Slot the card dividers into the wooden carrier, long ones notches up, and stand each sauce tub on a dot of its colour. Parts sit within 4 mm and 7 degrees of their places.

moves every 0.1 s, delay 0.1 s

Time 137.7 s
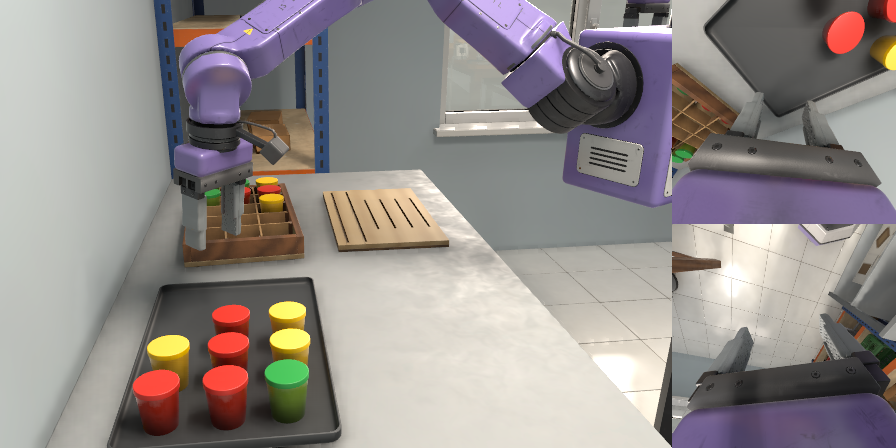C520 R678532631500600500415500447094e661464550 L458576448491599507442500418056e526487487

L490506425
L490507427501500502500
L491509431501500502500
L492511441
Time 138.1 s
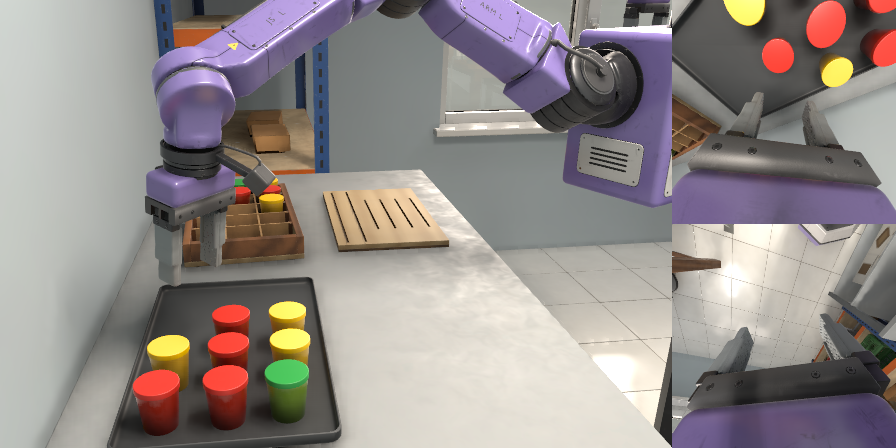C520 R679532631500600500415500447094e661464550 L454577425488599509442501418056e522494470

L494514453501500502500
L496515470500500502500
L498514484
L499510494
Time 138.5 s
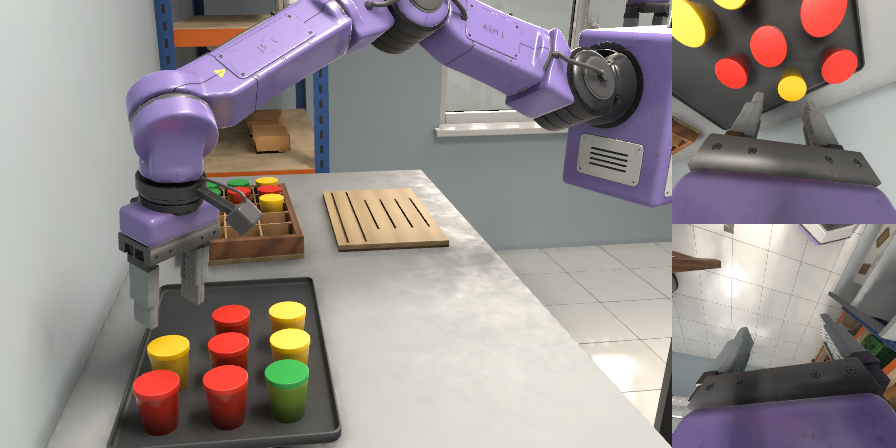C520 R678532631500600500415500447094e661464550 L452581409487599510442501418056e520503456

hold
hold
hold
hold
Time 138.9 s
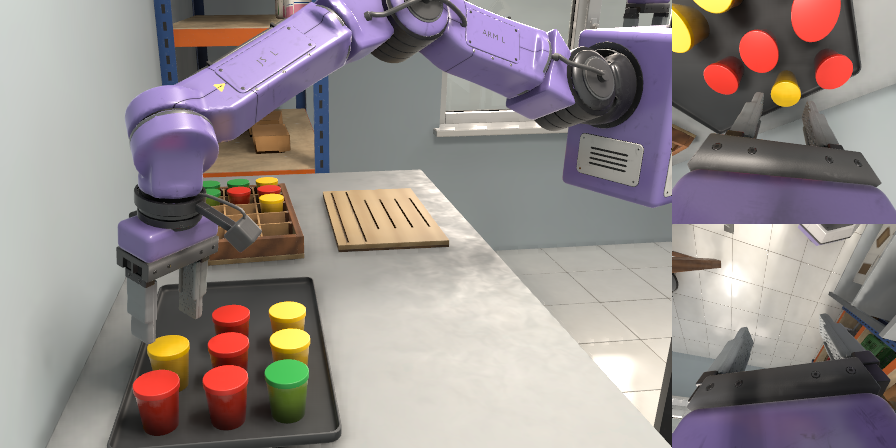C520 R678532631500600500415500447094e661464550 L452584407486598510442500418056e520505455

hold
L499508500
L498516499
L498523499
L498524499
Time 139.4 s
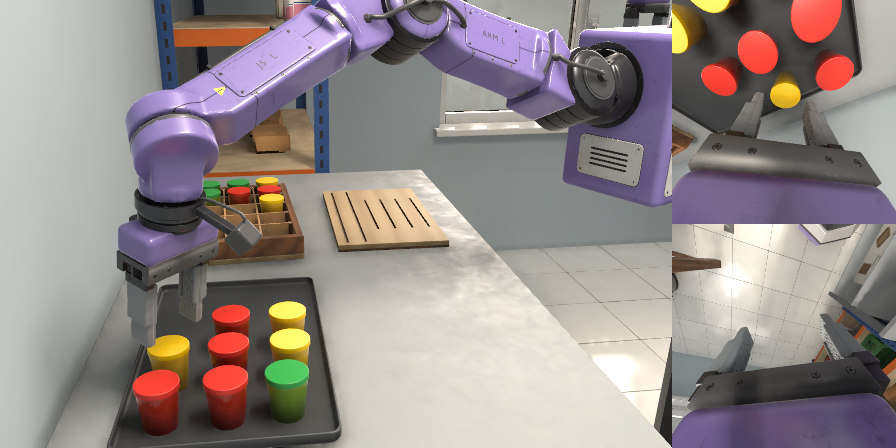C520 R679532631500600500415500447094e661464550 L452586407486599510442500418056e519506455

L499521500
L500515500
hold
hold
